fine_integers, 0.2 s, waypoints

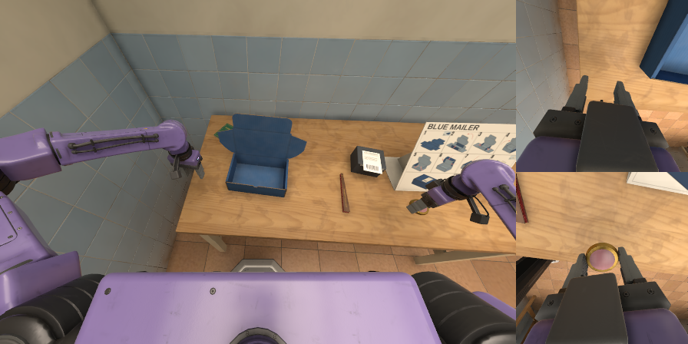R 345 -575 122, 0 0 -100, 28 -96 0, 58. L 476 247 132, 0 0 -100, -15 -99 0, 50. Base. Head 0 57. Camera 120 0 700, 54 0 -84, 0 -100 0
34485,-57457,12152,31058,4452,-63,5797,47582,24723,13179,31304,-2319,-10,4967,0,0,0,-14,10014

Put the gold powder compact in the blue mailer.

36664,-50633,12197,31133,4362,-116,5007,47581,24791,13151,31298,-2319,-8,4967,1,0,5,64,9971
